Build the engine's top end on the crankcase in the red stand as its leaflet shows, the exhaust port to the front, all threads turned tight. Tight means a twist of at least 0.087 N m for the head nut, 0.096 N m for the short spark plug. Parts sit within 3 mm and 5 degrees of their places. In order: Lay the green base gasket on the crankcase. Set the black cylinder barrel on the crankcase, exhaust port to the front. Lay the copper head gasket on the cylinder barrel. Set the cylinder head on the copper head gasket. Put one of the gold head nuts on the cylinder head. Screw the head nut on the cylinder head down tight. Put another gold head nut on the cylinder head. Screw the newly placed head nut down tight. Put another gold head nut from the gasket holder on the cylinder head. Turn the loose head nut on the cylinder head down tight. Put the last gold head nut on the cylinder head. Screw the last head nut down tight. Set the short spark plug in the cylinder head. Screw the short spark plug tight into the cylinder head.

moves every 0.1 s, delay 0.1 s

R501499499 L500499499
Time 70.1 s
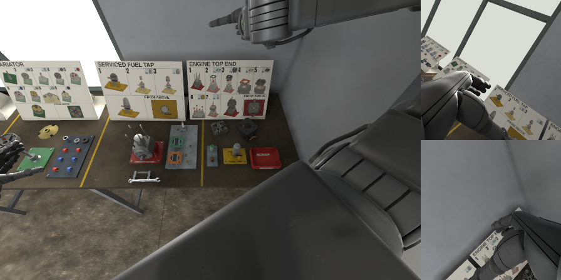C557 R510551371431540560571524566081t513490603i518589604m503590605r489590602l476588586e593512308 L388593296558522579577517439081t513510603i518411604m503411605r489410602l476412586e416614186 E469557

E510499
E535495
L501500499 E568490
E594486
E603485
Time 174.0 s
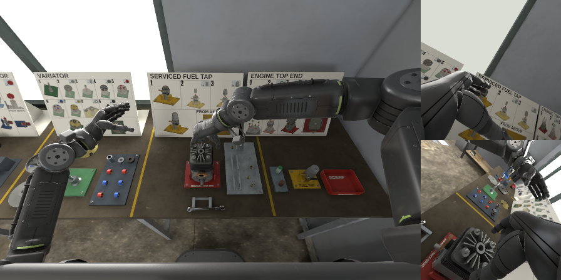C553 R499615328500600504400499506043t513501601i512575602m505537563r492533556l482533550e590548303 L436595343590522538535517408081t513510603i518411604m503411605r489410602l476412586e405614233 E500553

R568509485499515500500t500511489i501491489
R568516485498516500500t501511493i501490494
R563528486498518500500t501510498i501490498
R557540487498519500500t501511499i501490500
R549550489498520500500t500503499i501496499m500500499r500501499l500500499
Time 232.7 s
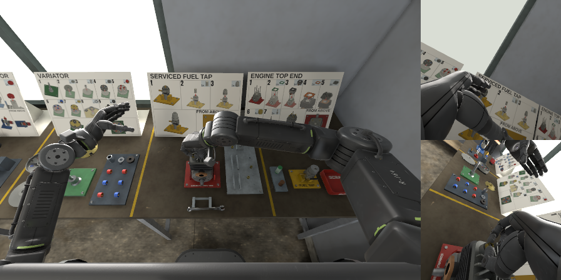C553 R486623325500600500409500542000t514530590i516548593m505536560r492533554l482533548e581580301 L436595343590522538535517408081t513510603i518411604m503411605r489410602l476412586e404614234 E500553

Rt502500500i499500500
Rt502497500i499503500
Rt502496500i499505500
Rt499497499i500503499
Rt495498499i504501499
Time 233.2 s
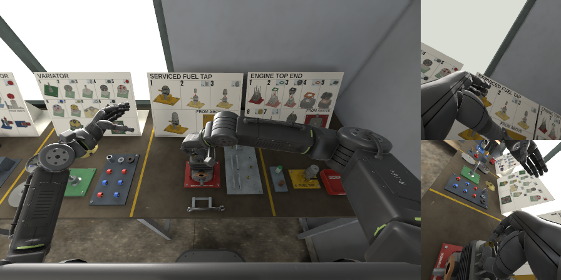C553 R486623325500600500409500542005t516527590i515552593m505536560r492533554l482533548e581580301 L436595343590522538535517408081t513510603i518411604m503411605r489410602l476412586e404614234 E500553

Rt491500500i508498500
Rt490503500i508497500
Rt494504500i504496500
Rt500506499i499494498
Rt506509498i496491497
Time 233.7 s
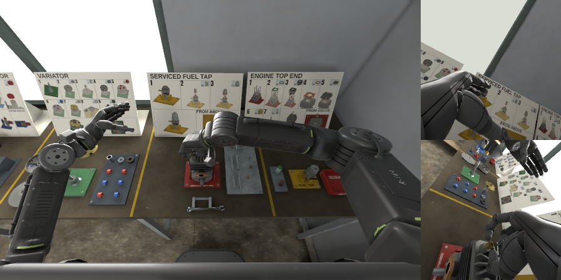C553 R486623325500600500409500542001t506529590i524549592m505536560r492533554l482533548e581580301 L436595343590522538535517408081t513510603i518411604m503411605r489410602l476412586e404614234 E500553

Rt507509497i495491496
Rt507506499
Rt507506498i496494497
Rt507506497
R501501499t507506496
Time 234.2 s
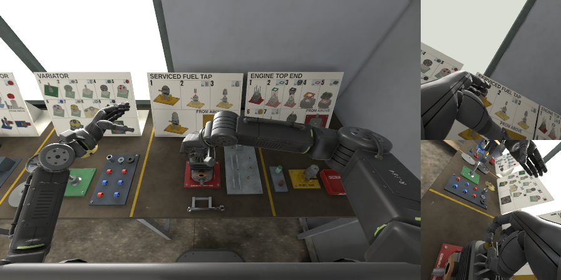C553 R486623325500600500409500542000t510531591i521547593m505536560r492533554l482533548e581580301 L436595343590522538535517408081t513510603i518411604m503411605r489410602l476412586e404614234 E500553

Ri497493495
Rt506507496
hold
Rt505508496
Ri499492496
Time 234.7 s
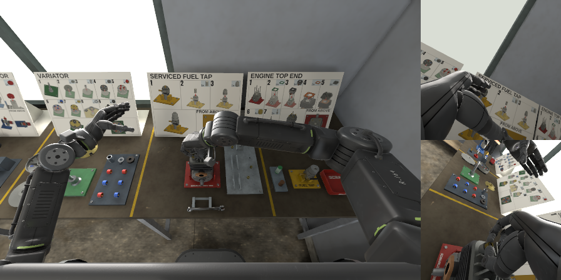C553 R486623325500600500409500542000t514530590i518548593m505536560r492533554l482533548e581580301 L436595343590522538535517408081t513510603i518411604m503411605r489410602l476412586e404614234 E500553

Rt502498500i497501500
Rt501496500i497504500
Ri499504500
Rt497497500i503503500
Rt493499500i507500500
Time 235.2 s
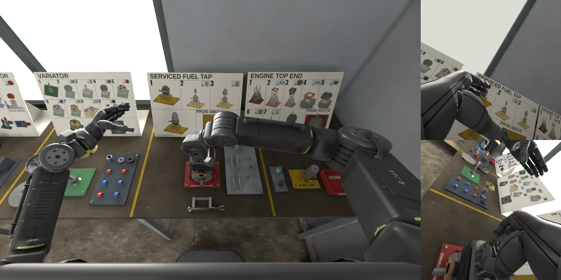C553 R486624325500600500409500542005t515527590i516552593m505536560r492533554l482533548e581580301 L436595343590522538535517408081t513510603i518411604m503411605r489410602l476412586e404614234 E500553

Rt490502500i508497500
Rt493504500i506496500
Rt498505499i501495498
Rt504508498i497492497
Rt507509497i495491496
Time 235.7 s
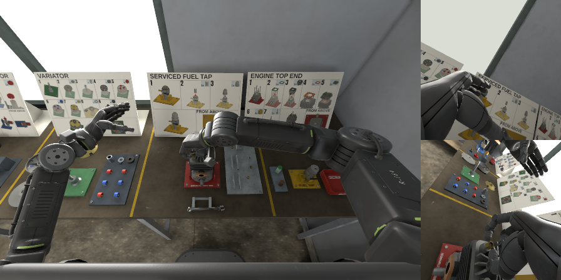C553 R486624325500600500409500542000t507531590i523547592m505536560r492533554l482533548e581580301 L436595343590522538535517408081t513510603i518411604m503411605r489410602l476412586e404614234 E500553

Rt507506498
Ri496494497
hold
Rt507506497i496493496
hold
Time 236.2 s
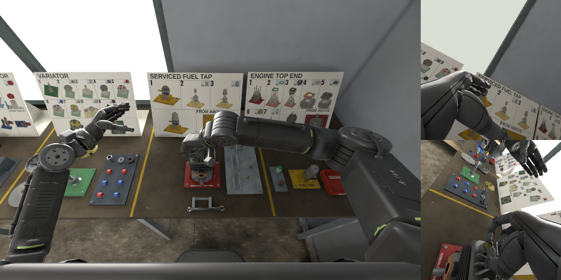C553 R486623325500600500409500542000t510531591i521547593m505536560r492533554l482533548e581580301 L436595343590522538535517408081t513510603i518411604m503411605r489410602l476412586e404614234 E500553

Rt506507496i496493496
Rt506508495i496493495
hold
Rt504508496
Rt502499500i500500499
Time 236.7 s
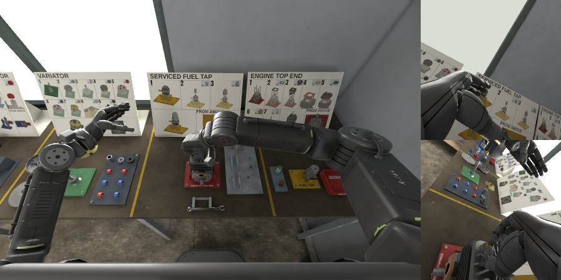C553 R486623325500600500409500542000t515530590i515548593m505536560r492533554l482533548e581580301 L436595343590522538535517408081t513510603i518411604m503411605r489410602l476412586e404614234 E500553

Rt501496500i500503500
Ri500504500
Rt498497500i501503500
Rt495499500i505501500
Rt491501500i508498500
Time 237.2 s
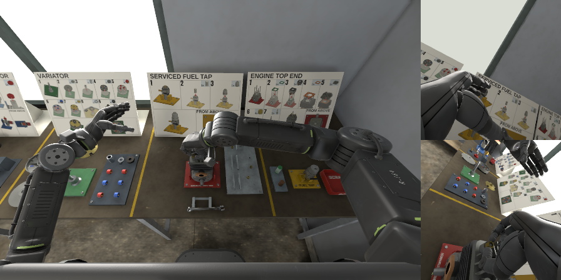C553 R486624325500600500409500542006t514526590i517552592m505536560r492533554l482533548e581580301 L436595343590522538535517408081t513510603i518411604m503411605r489410602l476412586e404614234 E500553

Rt491503500i508497500
Rt495504499i503495499
Rt501507499i498493498
Rt506509498i495491497
Rt507509497i495491496
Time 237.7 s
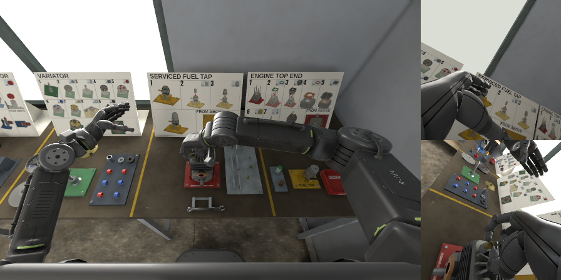C553 R486624325500600500409500542000t507532590i522546592m505536560r492533554l482533548e581580301 L436595343590522538535517408081t513510603i518411604m503411605r489410602l476412586e404614234 E500553

Rt507505498i496494497
hold
Rt507506497
Rt507506496
hold
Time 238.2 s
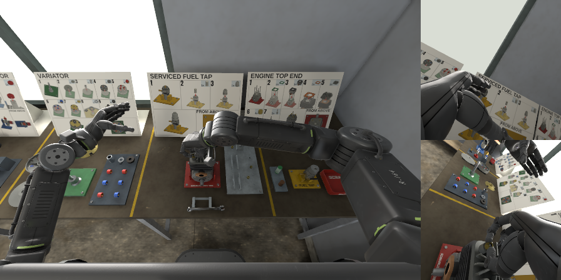C553 R486623325500600500409500542000t510531591i520547593m505536560r492533554l482533548e581580301 L436595343590522538535517408081t513510603i518411604m503411605r489410602l476412586e404614234 E500553

Rt506507495i497493495
hold
Rt505508496
hold
Rt502497500i499502500
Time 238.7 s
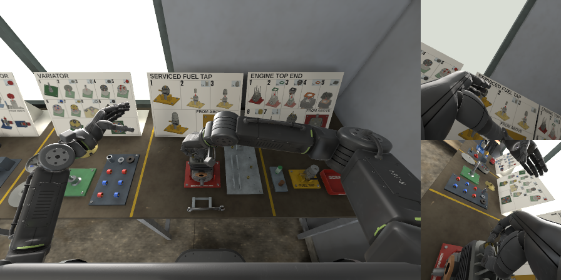C553 R486623325500600500409500542000t515530590i516548593m505536560r492533554l482533548e581580301 L436595343590522538535517408081t513510603i518411604m503411605r489410602l476412586e404614234 E500553

Rt502496500i498504500
Rt500496500i499504500
Rt496498500i503502500
Rt492500500i507499500
Rt490502500i508497500
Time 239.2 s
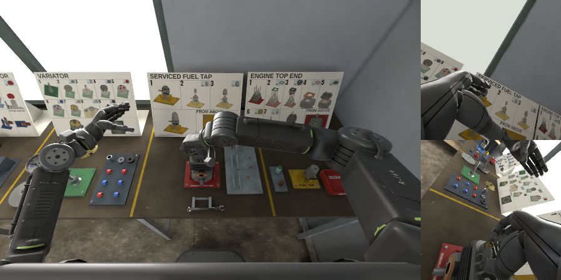C553 R486624325500600500409500542005t514526590i517552593m505536560r492533554l482533548e581580301 L436595343590522538535517408081t513510603i518411604m503411605r489410602l476412586e404614234 E500553

Rt493503500i505496499
Rt499506499i501494498
Rt505508498i497492497
Rt507510497i495491496
Rt507506498i496494497
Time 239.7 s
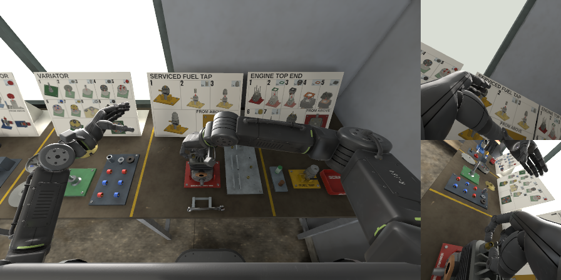C553 R486623325500600500409500542000t508532590i523545591m505536560r492533554l482533548e581580301 L436595343590522538535517408081t513510603i518411604m503411605r489410602l476412586e404614234 E500553

hold
Ri495494496
Rt507506497
Rt507507496
Ri498492496
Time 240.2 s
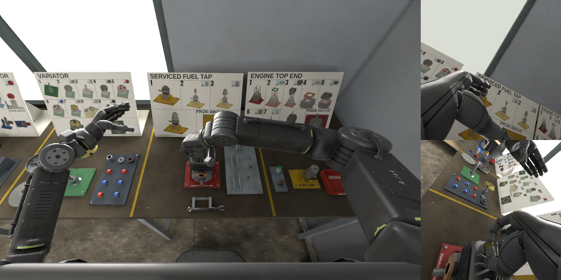C553 R486623325500600500409500542000t512531591i518548593m505536560r492533554l482533548e581580301 L436595343590522538535517408081t513510603i518411604m503411605r489410602l476412586e404614234 E500553

Rt505508496
hold
hold
Rt501499499i499501499
Rt501496499i499504499
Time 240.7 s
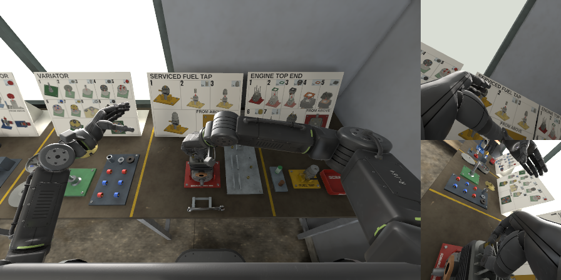C553 R486623325500600500409500542000t515530591i515548593m505536560r492533554l482533548e581580301 L436595343590522538535517408081t513510603i518411604m503411605r489410602l476412586e404614234 E500553

Ri499504499
R501500499t498497500i502503500
Rt494499500i506500500
Rt491501500i509498500
Rt491503500i507496500
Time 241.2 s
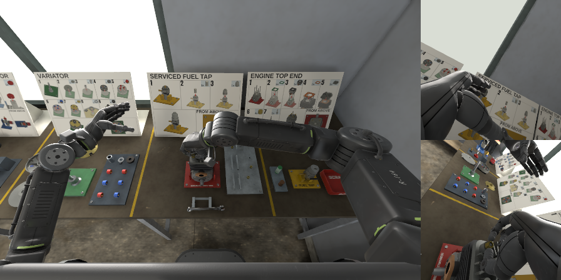C553 R486624325500600500409500542006t512526590i519552592m505536560r492533554l482533548e581580301 L436595343590522538535517408081t513510603i518411604m503411605r489410602l476412586e404614234 E500553

Rt497505500i503495500
Rt503507499i498493498
Rt507509497i495491496
Rt507507498i495492496
hold
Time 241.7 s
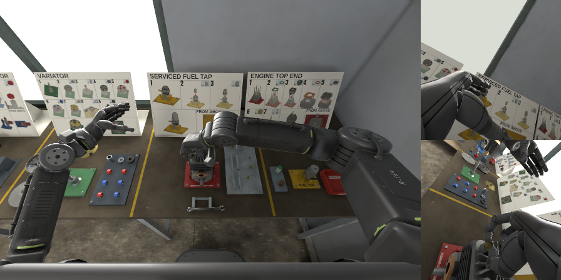C553 R486624325500600500409500542000t508532590i523546591m505536560r492533554l482533548e581580301 L436595343590522538535517408081t513510603i518411604m503411605r489410602l476412586e404614234 E500553

hold
Rt507506497
Rt507506496
Rt507506496i495493496
Rt507507496
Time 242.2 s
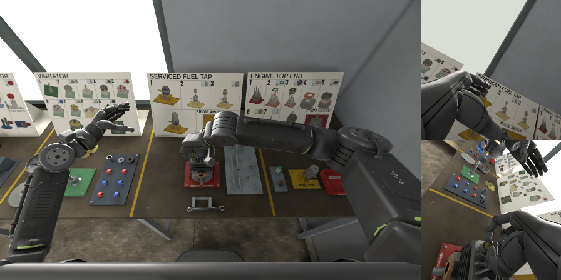C553 R486624325500600500409500542000t510531590i522546592m505536560r492533554l482533548e581580301 L436595343590522538535517408081t513510603i518411604m503411605r489410602l476412586e404614234 E500553

hold
Ri499492495
Rt502499499i499500499
Rt502497499i499503499
Rt501496499i499505499
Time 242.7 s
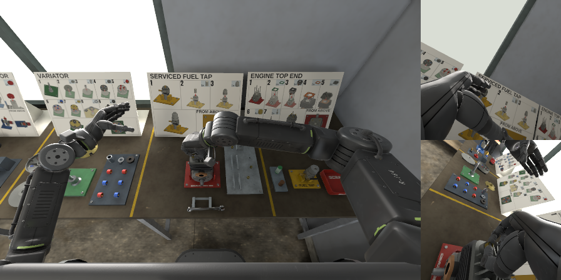C553 R486624325500600500409500542001t515529590i515549593m505536560r492533554l482533548e581580301 L436595343590522538535517408081t513510603i518411604m503411605r489410602l476412586e404614234 E500553

Rt499497500i500503500
Rt495499500i504501500
Rt492501500i508498500
Rt491503500i509497500
Rt495504500i505496500
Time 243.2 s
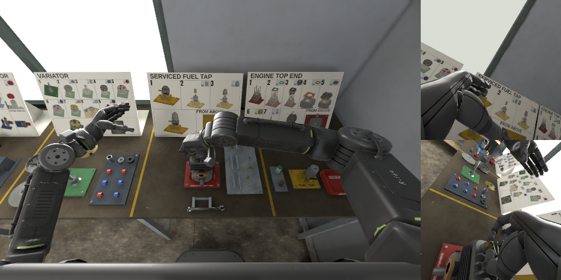C553 R486624325500600500409500542004t510527590i521551592m505536560r492533554l482533548e581580301 L436595343590522538535517408081t513510603i518411604m503411605r489410602l476412586e404614234 E500553

Rt500506500i499494499
Rt505508498i495491497
Rt506509497i494490496
Rt506505498i496493497
Rt507506497
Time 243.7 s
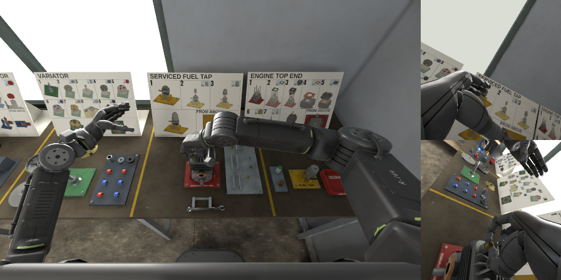C553 R486624325500600500409500542000t508532590i521547593m505536560r492533554l482533548e581580301 L436595343590522538535517408081t513510603i518411604m503411605r489410602l476412586e404614234 E500553

Ri497493496
Rt507506496i497493495
Rt506507496
Rt506507496i498492495
Rt505508496
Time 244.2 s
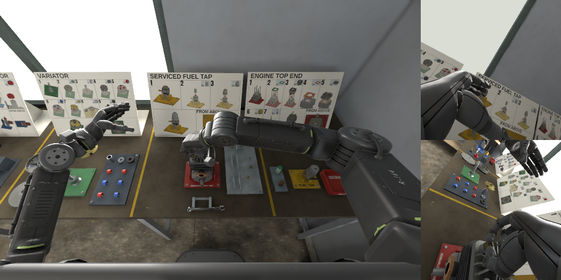C553 R486624325500600500409500542000t513530590i518548593m505536560r492533554l482533548e581580301 L436595343590522538535517408081t513510603i518411604m503411605r489410602l476412586e404614234 E500553

hold
hold
Rt501498499i499501499
Rt502496499i499504499
Rt501496500
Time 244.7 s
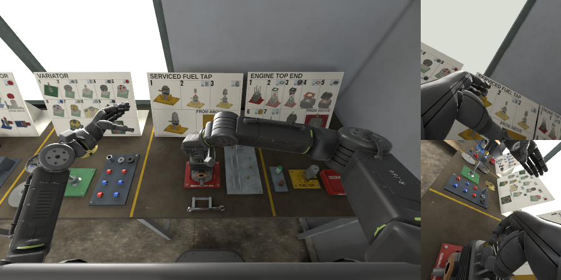C553 R486624325500600500409500542002t516528590i515550592m505536560r492533554l482533548e581580301 L436595343590522538535517408081t513510603i518411604m503411605r489410602l476412586e404614234 E500553

Rt497497500i502503500
Rt492499500i506500500
Rt490502500i508497500
Rt492504500i506496500
Rt498505500i502495500
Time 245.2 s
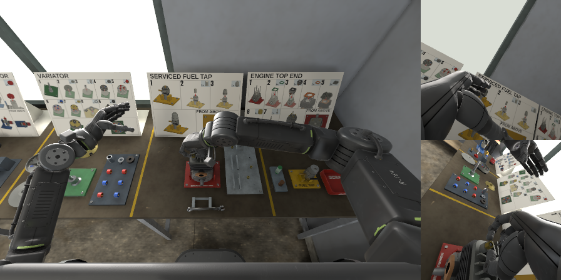C553 R486624325500600500409500542004t507527590i522551592m505536560r492533554l482533548e581580301 L436595343590522538535517408081t513510603i518411604m503411605r489410602l476412586e404614234 E500553

Rt504508499i497493498
Rt507509497i495491496
Rt507506498
hold
hold
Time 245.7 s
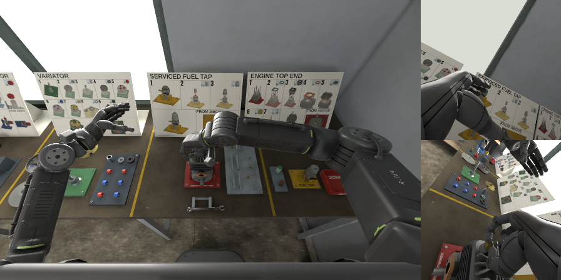C553 R486624325500600500409500542000t509532590i522546592m505536560r492533554l482533548e581580301 L436595343590522538535517408081t513510603i518411604m503411605r489410602l476412586e404614234 E500553

Rt506506497i496493496
Rt507506496
Rt507507496
Ri498492495
Ri498492495
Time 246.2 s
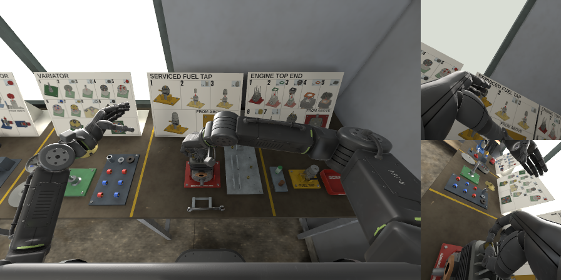C553 R486624325500600500409500542000t513530591i519548593m505536560r492533554l482533548e581580301 L436595343590522538535517408081t513510603i518411604m503411605r489410602l476412586e404614234 E500553

Rt504508495
Rt502499499i498500499
Rt501496499i499503499
Rt501496500i499504500
Rt498497500i501503500
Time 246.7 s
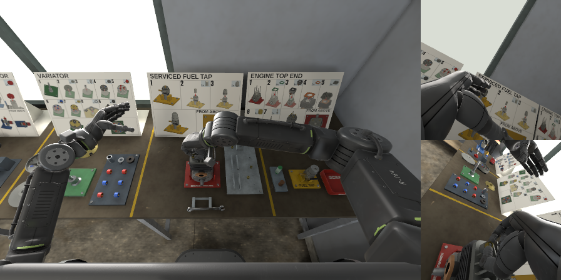C553 R486624325500600500409500542003t516528590i515550592m505536560r492533554l482533548e581580301 L436595343590522538535517408081t513510603i518411604m503411605r489410602l476412586e404614234 E500553

Rt494499500i505501500
Rt491501500i508498500
Rt491503500i508497500
Rt496504500i504496499
Rt502507499i499493498
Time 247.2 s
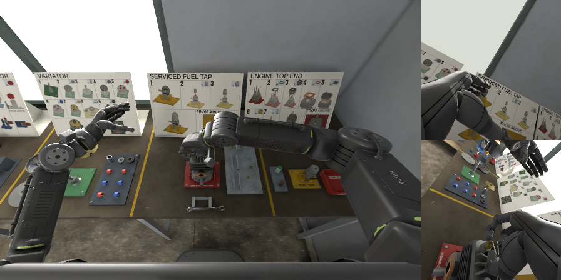C553 R486624325500600500409500542003t506528590i523550592m505536560r492533554l482533548e581580301 L436595343590522538535517408081t513510603i518411604m503411605r489410602l476412586e404614234 E500553

Rt506509498i495491497
Rt507509497i495491496
Rt507505498i496494497
hold
Ri495494496
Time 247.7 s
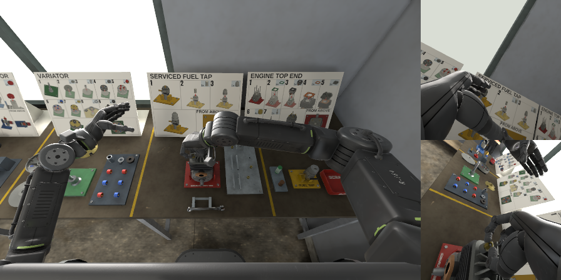C553 R486624325500600500409500542000t509532590i522546592m505536560r492533554l482533548e581580301 L436595343590522538535517408081t513510603i518411604m503411605r489410602l476412586e404614234 E500553

Rt506506497
Rt506507496
hold
Rt505508496i499492496
hold
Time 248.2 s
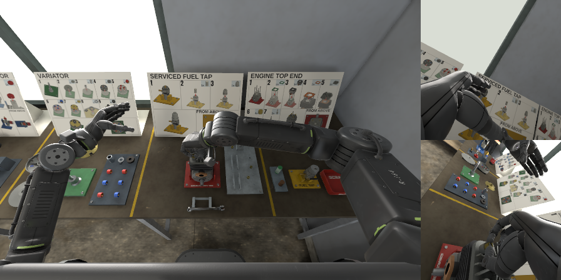C553 R486624325500600500409500542000t513530590i518548593m505536560r492533554l482533548e581580301 L436595343590522538535517408081t513510603i518411604m503411605r489410602l476412586e404614234 E500553

Rt504508496
Rt502504497i499495496
Rt502498499i499501499
Rt502496499i499505499
Rt501496500
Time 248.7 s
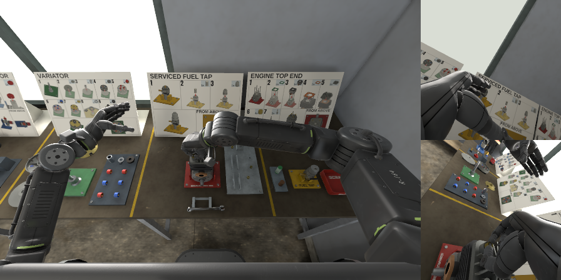C553 R486624325500600500409500542001t515529590i515549592m505536560r492533554l482533548e581580301 L436595343590522538535517408081t513510603i518411604m503411605r489410602l476412586e404614234 E500553

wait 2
Rt499500500
Rt500501500
Rt499500501m500500502l500500501
Rt499499501m500500503r500500501
Rl500500502
Rt499504500i500495500
hold
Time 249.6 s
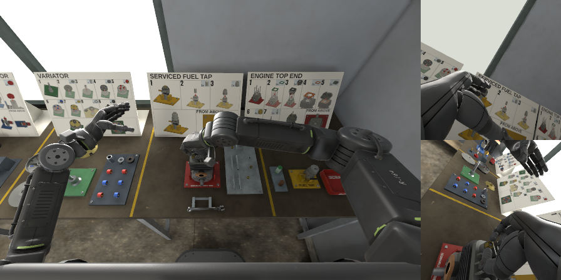C553 R486624325500600500409500542007t515526591i515553592m505536562r492533555l482532549e581580301 L436595343590522538535517408081t513510603i518411604m503411605r489410602l476412586e404614234 E500553

Rt500504500i501495500
Rt500503500i500499499
Rt500499499i500498498
Rt501501498i501495497m500500498r500501499l500500499
Rt501504497i501493497m500500497r500500498l501500498
Rr500500497
Rt500506498i501493497m500500497l501500498
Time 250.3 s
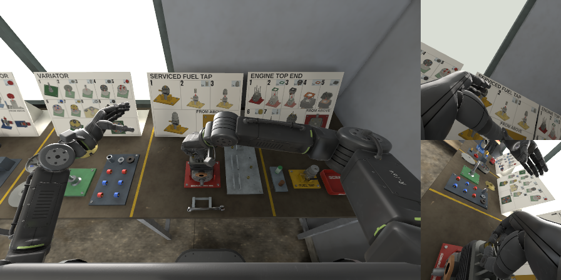C553 R486624325500600500409500542000t515529590i515548591m506536560r492533553l483533548e581580301 L436595343590522538535517408081t513510603i518411604m503411605r489410602l476412586e404614234 E500553

Rm500500497r500500498l501500498
Rr500500498l500500498
Rm500500497r500500498l500500498
Rr500500498l500500498
hold
Rm500500498r499501498l500501499
hold
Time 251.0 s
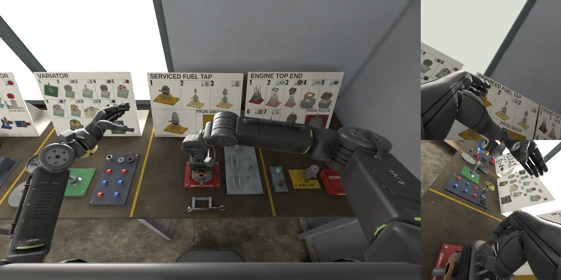C553 R486624325500600500409500542000t515530590i515548592m506536555r492533549l483533545e581580301 L436595343590522538535517408081t513510603i518411604m503411605r489410602l476412586e404614234 E500553

hold
Rm500501499r500501499l500501499
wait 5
Rt501503498i501497498m500500501r500500501l500500501
Rt500497500i500504500m500500502r500500502
Rt499496500i501505500l500499502
Rt496497500i504503500m500500502r500499502
Rt493500500i507500500m500500502l501500502
Rt492503500i508497500m500500502r500500502
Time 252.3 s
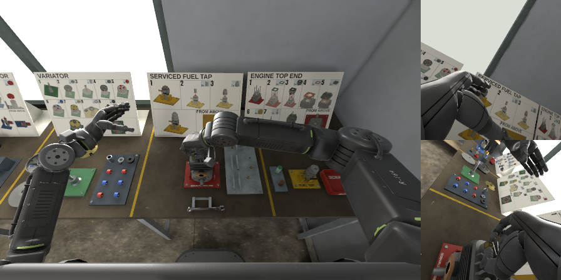C553 R486624325500600500409500542006t513527590i517553592m506537555r492534550l482534545e581580301 L436595343590522538535517408081t513510603i518411604m503411605r489410602l476412586e404614234 E500553

Rt494504500i505496500
Rt499505499i500494499m500500501r500500501l500500501
Rt504508498i495492497m500500501
Rt507509497i494491496r500500501
Rt507505499i496493497m500500501
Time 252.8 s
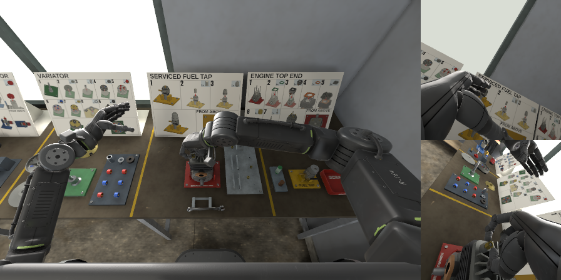C553 R486624325500600500409500542000t507533589i522546591m506537558r492534552l482534547e581580301 L436595343590522538535517408081t513510603i518411604m503411605r489410602l476412586e404614234 E500553

R501500499i497493497
Rt507506497
hold
Rt506507496i497493495
Rt506507496
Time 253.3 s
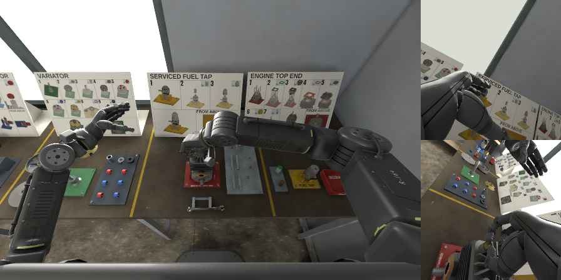C553 R486623325500600500409500542000t510531590i520547593m506537558r492534553l482534547e581580301 L436595343590522538535517408081t513510603i518411604m503411605r489410602l476412586e404614234 E500553

Rt507507496i497493495
Rl500500501
hold
Rt502498500i499501500m500500501
Rt502496500i499504500
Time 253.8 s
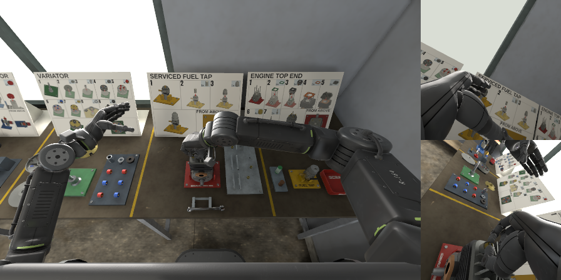C553 R486624325500600500409500542000t514531590i516549592m506537558r492534553l482534548e581580301 L436595343590522538535517408081t513510603i518411604m503411605r489410602l476412586e404614234 E500553

Rt501496500
Rt497497499i501503499
Rt493499500i505500500
Rt490502500i508497500
Rt492503500i507496500
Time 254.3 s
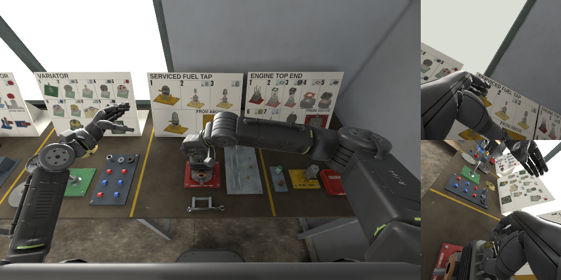C553 R486624325500600500409500542006t513526590i517553592m506537559r492534553l482534548e581580301 L436595343590522538535517408081t513510603i518411604m503411605r489410602l476412586e404614234 E500553

Rt497505500i503495499
Rt503507499i498493498
Rt507509498i495491497
Rt507507498i495493497
hold
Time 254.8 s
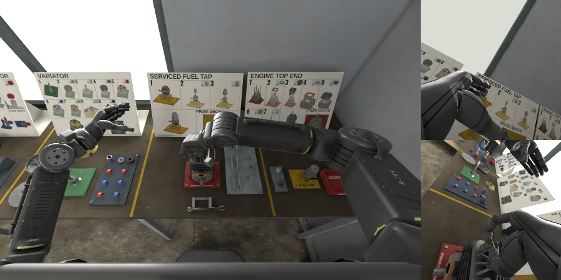C553 R486624325500600500409500542000t507533590i522545591m506537559r492534553l482534548e581580301 L436595343590522538535517408081t513510603i518411604m503411605r489410602l476412586e404614234 E500553

Rt507506497
Rt507506496
Rt507506496
Rt507507495i497493495
hold
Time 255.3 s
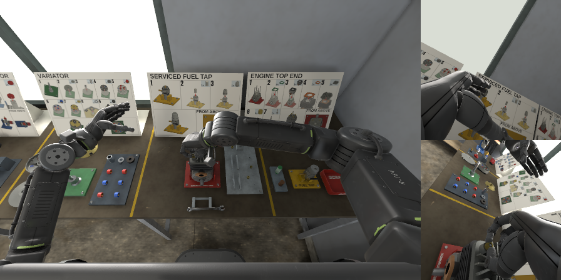C553 R486624325500600500409500542000t510531591i520547593m506537559r492534553l482534548e581580301 L436595343590522538535517408081t513510603i518411604m503411605r489410602l476412586e404614234 E500553

Rt506508495
Rt505508496
Rt503499500i498500500
Rt502497500i498503500
Rt502496499i498505499
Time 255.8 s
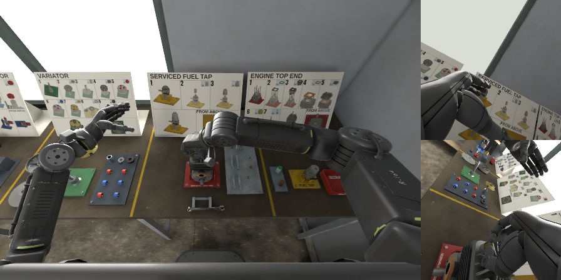C553 R486624325500600500409500542000t514530590i517549593m506537559r492534553l482534548e581580301 L436595343590522538535517408081t513510603i518411604m503411605r489410602l476412586e404614234 E500553

Rt499497499i500504499
R501499499t495498500i504501500
Rt492501501i508498500
Rt491503501i508496500
Rt494504500i504496500
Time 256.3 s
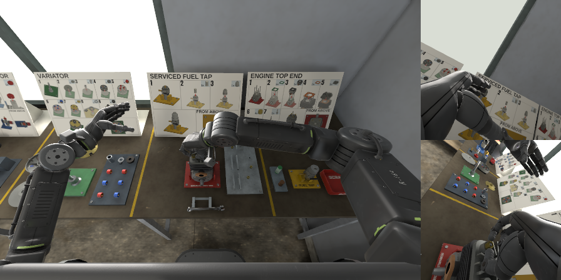C553 R486624325500600500409500542006t511526590i519552592m506537559r492534553l482534548e581580301 L436595343590522538535517408081t513510603i518411604m503411605r489410602l476412586e404614234 E500553

Rt500506499i499494499
Rt506509498i496491497
Rt507509497i495491496
Rt507505498
Ri496494496
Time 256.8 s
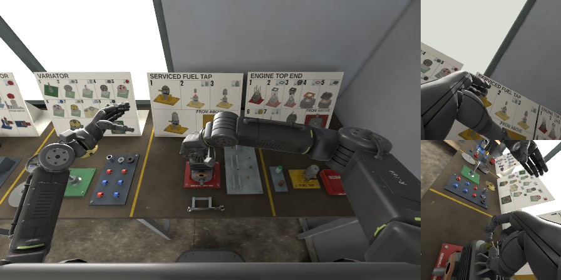C553 R486624325500600500409500542000t508533590i522546592m506537559r492534553l482534548e581580301 L436595343590522538535517408081t513510603i518411604m503411605r489410602l476412586e404614234 E500553

hold
Rt505506497
Rt505506496i497494495
Rt505506496
Rt505507496i497493495
